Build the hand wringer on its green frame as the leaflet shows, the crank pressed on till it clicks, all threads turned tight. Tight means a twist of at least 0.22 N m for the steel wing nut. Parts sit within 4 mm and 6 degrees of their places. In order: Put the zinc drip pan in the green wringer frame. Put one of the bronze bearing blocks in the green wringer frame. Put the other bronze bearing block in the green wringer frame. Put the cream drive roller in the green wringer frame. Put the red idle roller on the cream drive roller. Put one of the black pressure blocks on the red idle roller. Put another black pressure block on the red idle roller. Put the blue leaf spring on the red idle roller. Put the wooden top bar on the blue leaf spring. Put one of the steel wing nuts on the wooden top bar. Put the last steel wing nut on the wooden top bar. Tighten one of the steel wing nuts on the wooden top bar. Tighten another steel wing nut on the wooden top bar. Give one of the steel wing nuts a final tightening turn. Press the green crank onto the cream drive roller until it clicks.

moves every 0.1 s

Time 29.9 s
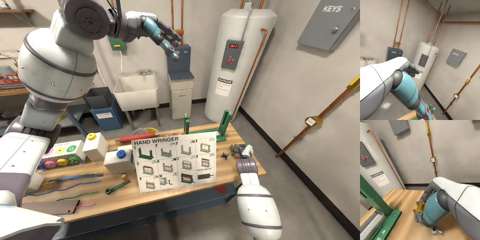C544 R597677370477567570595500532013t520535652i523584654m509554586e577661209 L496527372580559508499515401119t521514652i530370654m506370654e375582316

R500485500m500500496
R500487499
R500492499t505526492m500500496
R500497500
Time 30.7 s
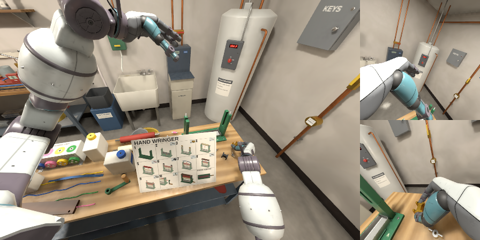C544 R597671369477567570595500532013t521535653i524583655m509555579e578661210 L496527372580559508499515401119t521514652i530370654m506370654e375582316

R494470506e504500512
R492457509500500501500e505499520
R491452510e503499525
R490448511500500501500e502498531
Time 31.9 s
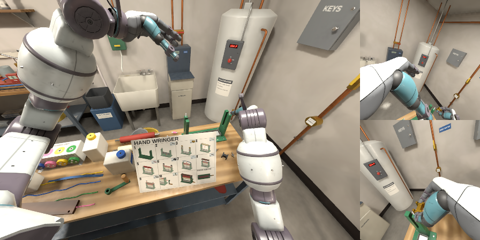C544 R584612389477566571596503529014t522535653i524583655m509556579e584651255 L496527372580559508499515401119t521514652i530370654m506370654e375582316

R490504538499501500500e506485529
R495520524500501500500e498497509
R498524508500501501500e496505493
R499517499e497505491
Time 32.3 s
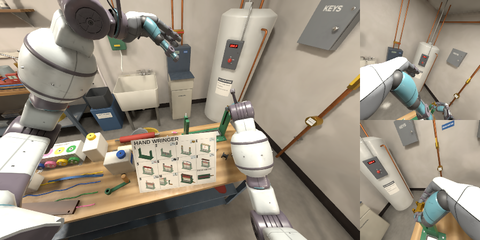C544 R581619400477567570596504528014t522535653i524583655m509556579e585648261 L496528372580559508499514401119t521514652i530370654m506370654e375582316

R500504498501501500500e499502495
R500501499
hold
hold
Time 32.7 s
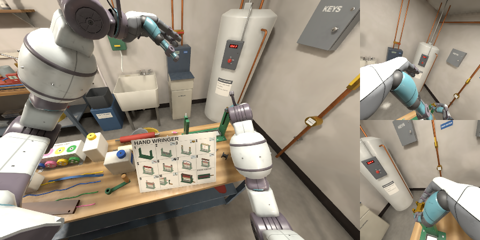C543 R581620400478567571596503527014t522535653i524583655m509556579e585649260 L496527372580559508499515401119t521514652i530370654m506370654e375582316

hold
R499502499500498498500
R498504499500497497500
R499506499500498497500
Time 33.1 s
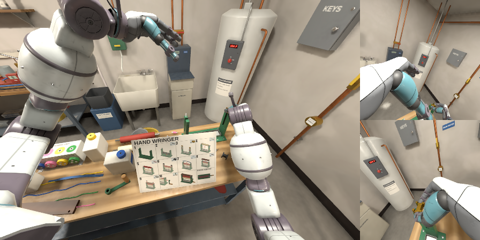C544 R581621400478567570596501529014t522535653i524583655m509556579e586649259 L496527372580559508499515401119t521514652i530370654m506370654e375582316

R500506500500499498500
R500506500
R499505500
R499504499
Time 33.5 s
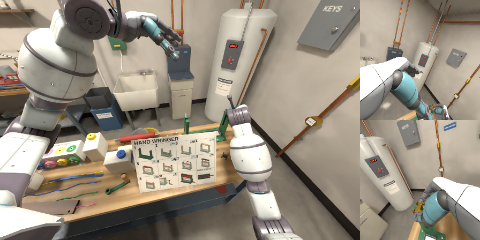C544 R581624400478568570595499530014t522535653i524583655m509556579e586650258 L496527372580559508499515401119t521514652i530370654m506370654e375582316

R500501499
hold
hold
R500510500
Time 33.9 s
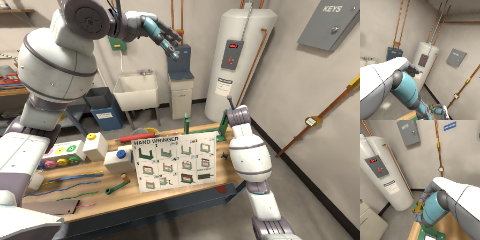C544 R581624400478568570595499530014t522535653i524583655m509556579e586650257 L496527372580559508499515401119t521514652i530370654m506370654e375582316

R500521500
R500526500e501505488
R500524500
R500524499
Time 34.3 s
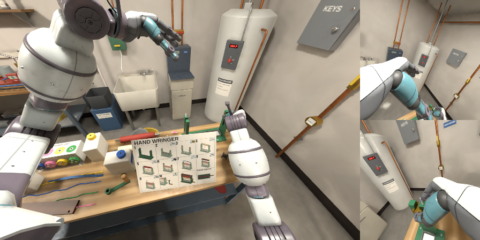C544 R581634400479568570595499530014t522535653i524583655m509556579e586652253 L496527372580559508499515401119t521514652i530370654m506370654e375582316

R500525499
R500524500
R500524500e500503491
R500524500
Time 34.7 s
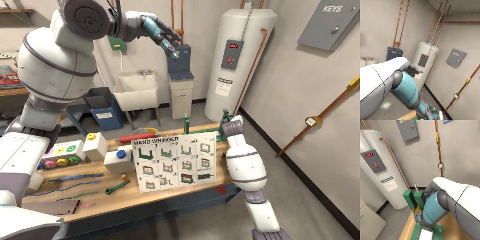C544 R581645400478568570595499530014t522535653i524583655m509556579e585654248 L496527372580559508499515401119t521514652i530370654m506370654e375582316

R501523500
R500518500
R500513499
R500506499
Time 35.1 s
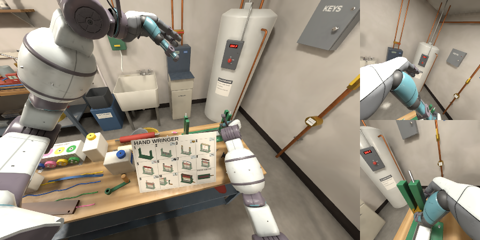C544 R581653400478568570595499530014t522535653i524583655m509556579e583655245 L496527372580559508499515401119t521514652i530370654m506370654e375582316

hold
R500501500
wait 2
R500500500
Rt503520494i502479493
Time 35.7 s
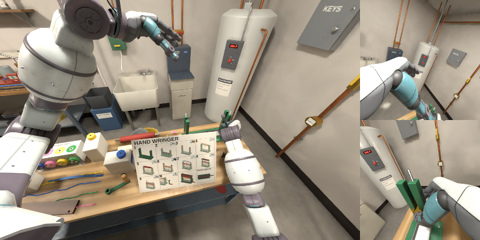C543 R581653400478568570595499530014t523535653i524583655m509556579e583655245 L496527372580559508499514401119t521514652i530370654m506370654e375582316

Rt501507498i500493498
Rt500499500i501500500
Ri501500500
Ri500501500
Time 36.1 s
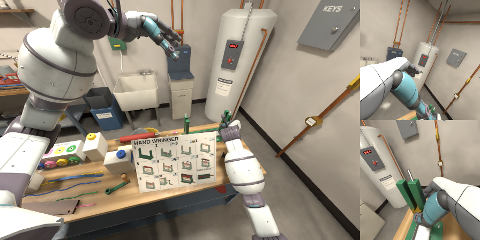C543 R581653399478568570595499530017t523533653i524585655m509556579e583655245 L496527372580559508499515401119t521514652i530370654m506370654e375582316

R500500500t500499500
Rt500498500i500502500
Rt500496500i500504500
hold
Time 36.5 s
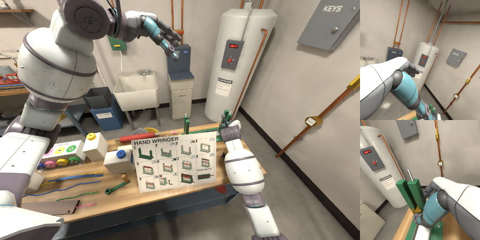C544 R581653399478568570595499530021t523530653i524588655m509556579e583655245 L496527372580559508499515401119t521514652i530370654m506370654e375582316

Rt499497500i499501500m500499505
R500498499t499498500m500500507
R502489494i499499500m500500507
R504480488m500500507e510498495
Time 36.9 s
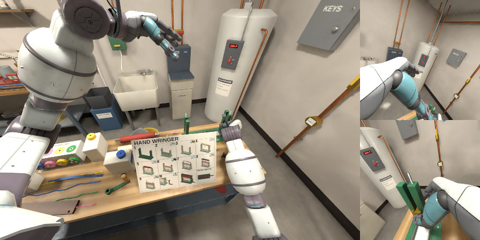C544 R581650398478568570595500530023t522528653i523589655m509555586e584655244 L496527372580559508499514401119t521514652i530370654m506370654e375582316

R506472483m500499506
R506469480m500499505
R506470478m500500503
R506471479m500500502e513498493
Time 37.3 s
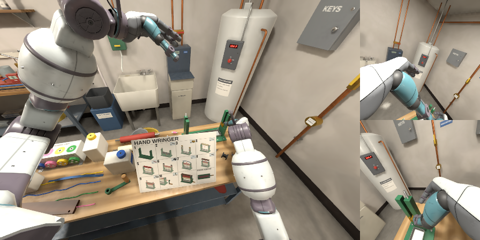C543 R584637389478568570595499530023t522528653i522589655m509554592e588654242 L496527372580559508499515401119t521514652i530370654m506370654e375582316

R506476481
R505481485
R503490492
hold
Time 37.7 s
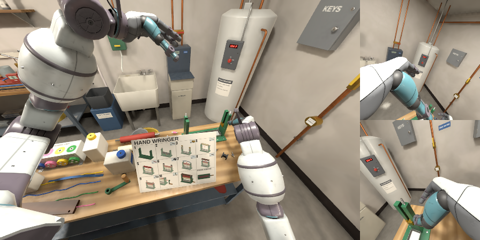C543 R586630384478568570595500530023t522528653i522589655m509554592e591654240 L496527372580559508499515401119t521514652i530370654m506370654e375582316

hold
hold
hold
Li499500500m500508500
Li496500500m500532494
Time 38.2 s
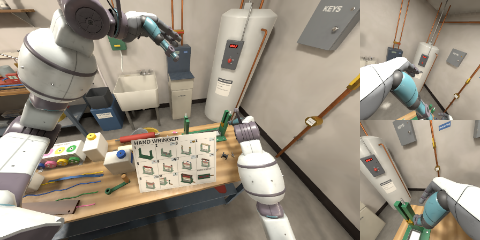C544 R586630384478568570595500530023t522528653i522589655m509554592e591654240 L496527372580559508499515401119t521514652i530370654m506372654e375582316

Li493500499m501562471
Li493500499m502563446
Lm502538452
Lm501513473
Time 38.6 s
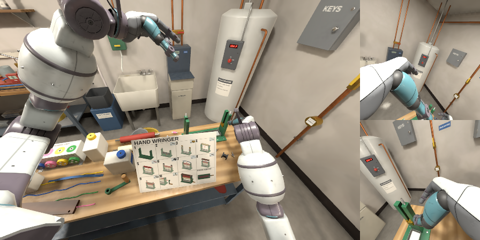C544 R586630384478568570595499530023t522528653i522589655m509554592e591654240 L496527372580559508499515401086t521514652i522371653m508443605e375582316

Lm501503491
Lm501501493
hold
Lm500500497
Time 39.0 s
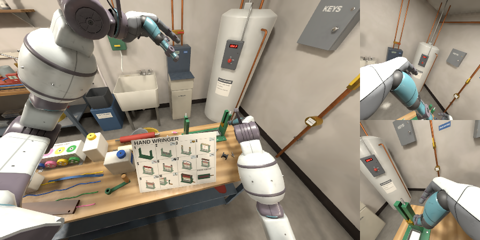C544 R586630384478568570595499530023t522528653i522589655m509554592e591654240 L496527372580559508499515401085t521514652i522371653m509445594e375582316

hold
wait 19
Le511511504
Le522521508
R500501500 Le527525509
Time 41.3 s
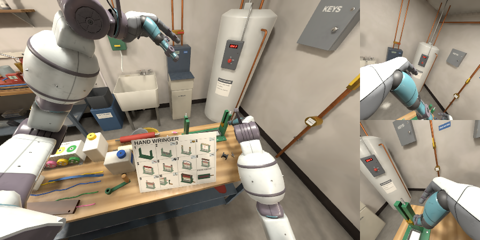C543 R586630384478568570595499530023t522528653i522589655m509554592e592654240 L496527372580559508499514401085t521514652i522371653m508445593e380587318

Le529523509
Le531523508
Le532522508
Le533520508
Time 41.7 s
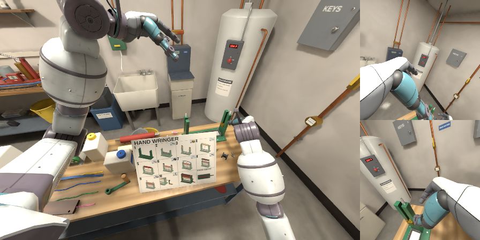C544 R586630384478568570595499530023t522528653i522589655m509554592e591654240 L496527372580559508499515401085t521514652i522371653m508445593e393597321

Le534519508
Le535517507
Le532515505
L500500500
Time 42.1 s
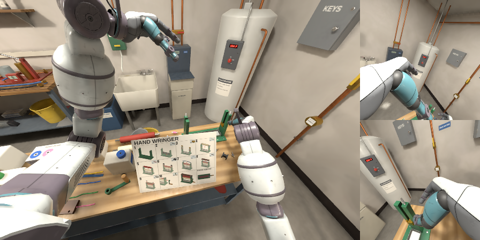C544 R586630384478568570595499530023t522528653i522589655m509554592e591654240 L496527372580559508499515401085t521514652i522371653m508445593e407605324

hold
hold
hold
hold
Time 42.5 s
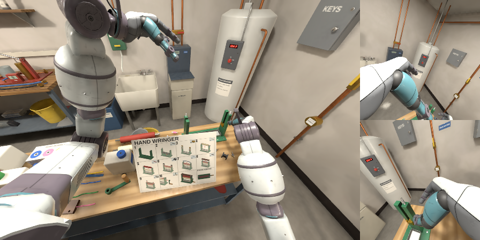C543 R586630384478568570595499530023t522528653i522589655m509554592e592654240 L496527372580559508499515401085t521514652i522371653m508445593e408605324

hold
hold
hold
hold
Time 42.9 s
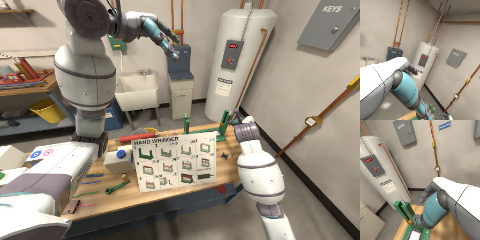C544 R586630384478568570595499530023t522528653i522589655m509554592e591654240 L496527372580559508499515401085t521514652i522371653m508445593e408605324

R509493496499497496500 L486498495499497500500t500499500i500505501
R518487493497494491500 L471497491498494500500t500496501i500511502e485499495
R525480489496492488500 L459494486497492500500t500493501i500513501
R528479487495491487500e545480493 L453495484497491500500t500491501i500512501
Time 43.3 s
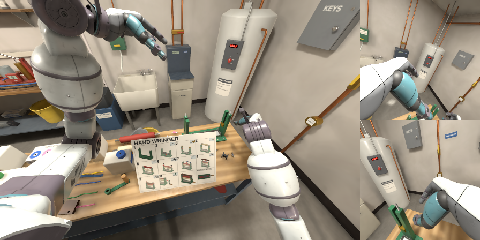C544 R594624380482574565591488539023t522528653i522589655m509554592e601650238 L483525367580559514508512401073t522508653i522384654m508445593e402604322

R530476487495491486500e548476492 L450493483497490500500t500490500i500511500
R531478486495491486500e547474490 L449495483496490501500t500490500i500511500
R530479486495490486500e546473488 L449496484496490501500t500489500i500511500
R530478487495490486500e544471487 L449495484496490501500t500489500i500511500
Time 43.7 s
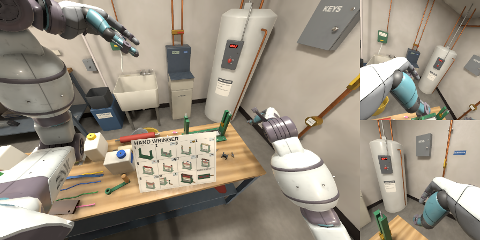C544 R608615374490581557581473552023t522528653i522589655m509554592e622639234 L460523360577560523524507403053t522495653i522397654m508445593e389602315

R529479487495490486500e542469486 L450495484496490500500t500489500i500505500e450483472
R529479487495491486500e540468485 L451495484496490500500t500489500i500505500e432475456
R528480486495491486500e538466483 L449496482496489501500t500489500i500505500e427471443
R528478486495491486500e537463481 L448496481497489501500t500495500i500508500m500500499e434471437
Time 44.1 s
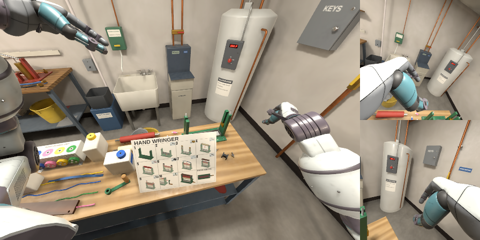C544 R621606368501586551565461565023t522528653i522589655m509554592e640625228 L439521353572561532539502408036t522482653i522405655m508445593e363593298

R529479486495491486500e536461480 L449496481497489500500t500501500i499500500m500501500e446476438
R530481487495490486500e534459478 L451497482497489500500t499500500i499500500m500501500e469490455
R530481488495490486500e531457477 L452499482497489500500i500501500m500500501e487502473
R529482489495491487500e528457477 L451500481497489500500t501487499i502514498m500500498e489504473
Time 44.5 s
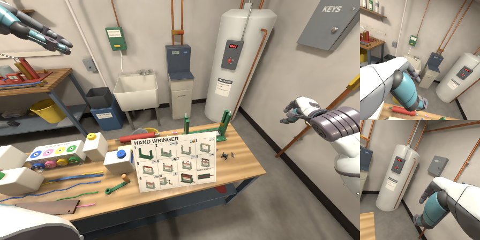C543 R634598362513588545545454576023t522528653i522589655m509554592e654607219 L417520345567562541553499416034t521481653i522407655m509446593e348589278

R524486490496493489500e522463480 L451503480497488501500t501499500i500501500m500499500e487502467
R517487491497495492500 L450503477497488501500t501499500i500498500e485500462
R509492494498497495500 L450504476497488501500i499492501e486501459
L451506476498487501500t499500500e489503458
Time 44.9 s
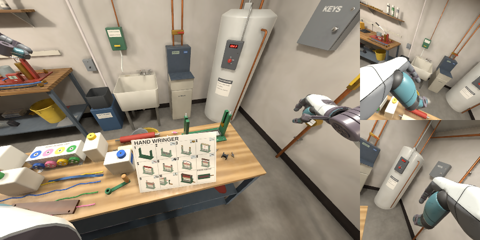C543 R641593359519588543535453581023t522528653i522589655m509554592e662594212 L396521336559563550567496426032t522478653i522407655m509445593e343590262

L452507476498486501500e491505457
L453509476498486501500e494506456
L454511475498487501500e496508455
L454513473498487500500e499509454
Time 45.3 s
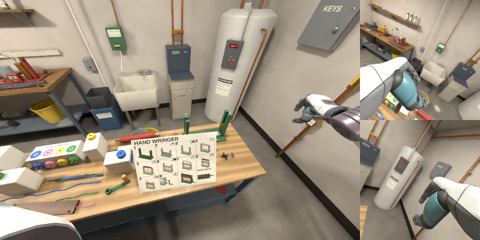C544 R641594359519588543535453581023t522528653i522589655m509554592e662594211 L376524325548565559580495440032t521478653i522406655m509445593e340593243

L454515472498486500500e501510449
L455514472499485501500e503508445
L456518473499486501500e506507441
L459519474499487501500e509506441
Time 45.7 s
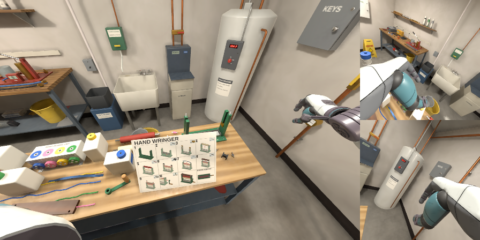C543 R641594359519588543535453581023t522528653i522589655m509554592e662594211 L356531314535566567590495458032t521478653i522406655m509445593e342597220

L474512482499491501500e506502459
L490503493
hold
hold
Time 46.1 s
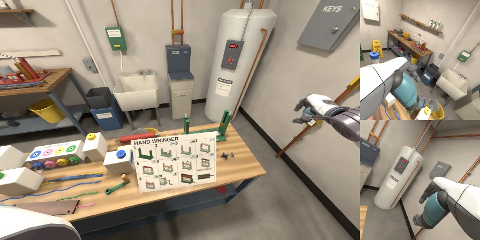C544 R641593359519588543535453581023t522528653i522589655m509554592e662594211 L351533311531566568593495463032t521478653i522406655m509445593e343597209

hold
hold
hold
R501500499
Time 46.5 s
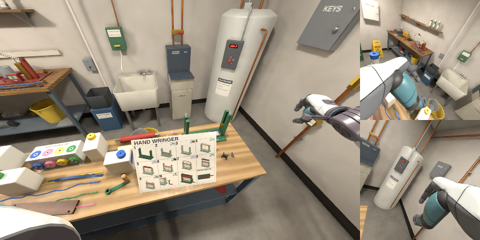C543 R641593359519588543535453581023t522528653i522589655m509554592e662594212 L351533311531566568593495463032t521478653i522406655m509445593e343597209

hold
hold
R500500500
hold
L493505495500497500500e503500486
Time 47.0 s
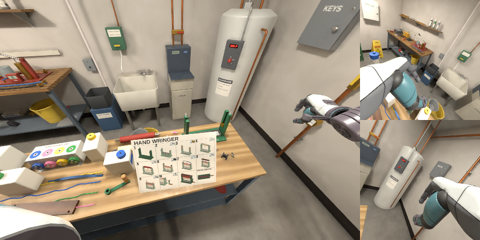C544 R641593359519588543535453581023t522528653i522589655m509554592e662594211 L351533311531566568593495463032t521478653i522406655m509445593e343597209

L477514484500492500500e511505466
L465521475500488501500e518515462
L462525472500487501500e522522468
L463528474500487501500e524524472
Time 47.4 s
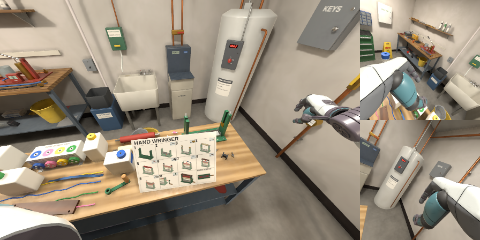C543 R641593359519588543535453581023t522528653i522589655m509554592e662594212 L338541303520567572597496477032t521478653i522406655m509445593e350603196

L465530476500487501500
L467533477500487501500
L469535477500487501500
L470536477500487501500
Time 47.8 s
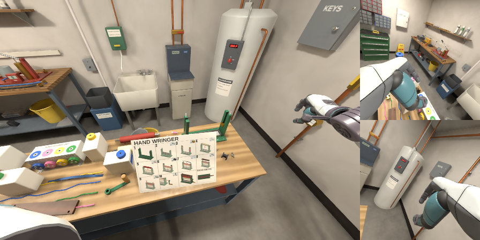C544 R641593359519588543535453581023t522528653i522589655m509554592e662594211 L323555292505566575600497496032t521478653i522406655m509445593e362614185

L471538478500488501500e532522479
L472540480500489501500e533522481
L474542482500489501500e533521485
L475543483499490501500
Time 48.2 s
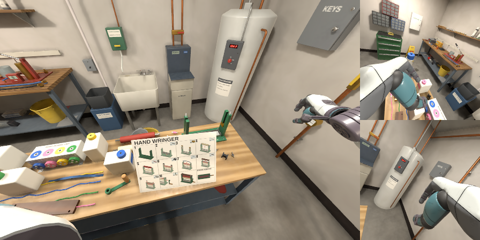C543 R641594359519588543535453581023t522528653i522589655m509554592e662594212 L310572283492566575599498513032t521478653i522406655m509445593e377624177

L476544484499491501500
L477545485500491501500
L478546486500492501500e532521496
L480547487500492501500e530518497
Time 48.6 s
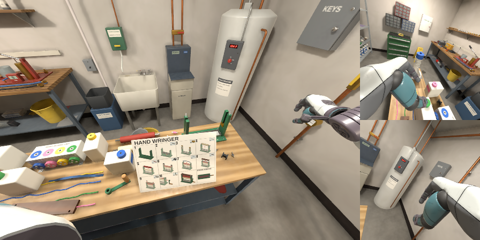C544 R641593359519588543535453581023t522528653i522589655m509554592e662594211 L299592276482566573597499525032t521478653i522406655m509445593e390633175

L481548487500492500500e529517499
L482548488500493500500
L483549490500494500500
L484550491500494500500
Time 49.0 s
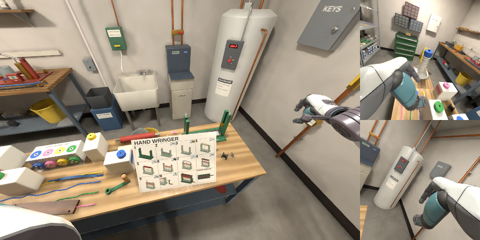C543 R641593359519588543535453581023t522528653i522589655m509554592e662594211 L290613271475566570594499534032t521478653i522406655m509445593e402640176

L484550491500494501500e524514507
L485551491499495501500
L486551491499495500500
L487551492500495500500
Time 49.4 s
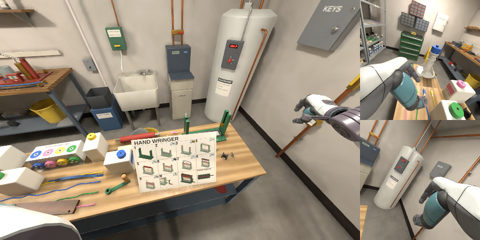C543 R641593359519588543535453581023t522528653i522589655m509554592e662594212 L283635267469567568591500541032t521478653i522406655m509445593e412646179

L487550493500495500500e517512512
L488551493500495500500e514510512
L488550493500496501500
L489546494500496501500
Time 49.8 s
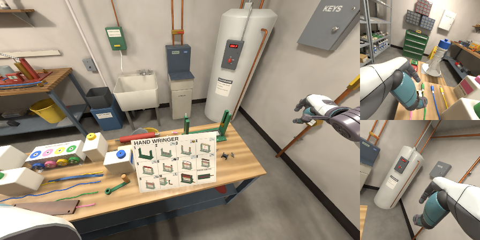C544 R641593359519588543535453581023t522528653i522589655m509554592e662594211 L277657263465567566588500547032t521478653i522406655m509445593e418650184

L491537495499496500500
L494524497
L497510498
hold
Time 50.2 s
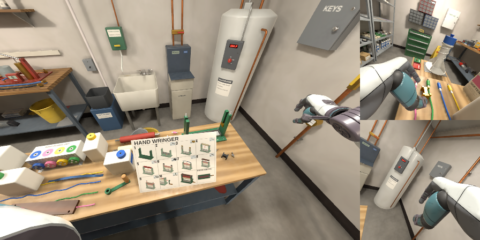C544 R641593359519588543535453581023t522528653i522589655m509554592e662594211 L274668262463567564587500550032t521478653i522406655m509445593e421652188

hold
hold
L496506507
L491511514501500500500
